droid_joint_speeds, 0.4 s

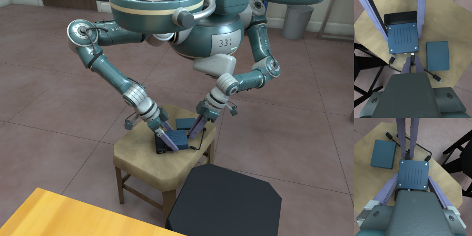R joints 37 101 -81 131 -84 28 126, 195 -244 317, 18 47 -86, 93 -36 0, 77. L joints 49 -6 -78 87 -120 76 153, 202 -168 314, -17 -43 -88, -93 36 1, 11. Torso joints 22. Camera 765 -554 940, -67 39 -63, 49 87 0

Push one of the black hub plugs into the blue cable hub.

[0.01, -0.02, 0.02, -0.02, 0.01, 0.02, 0.01, 0.15, 0.00, 0.00, 0.00, 0.02, 0.00, 0.01, 0.02, 0.98, 0.000]
